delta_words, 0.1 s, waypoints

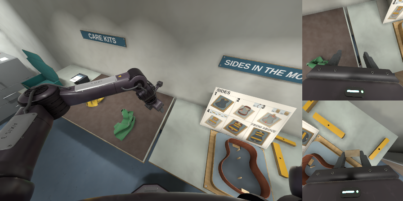R 653 591 26, 38 92 9, 25 -1 -97, 43. L 37 507 413, 31 90 31, 71 0 -71, 70. Base. Camera 1560, 0 73 68, 100 0 0

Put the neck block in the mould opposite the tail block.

R left 10 up 5 away 22 ccw 5 close 10 L right 0 B500500500
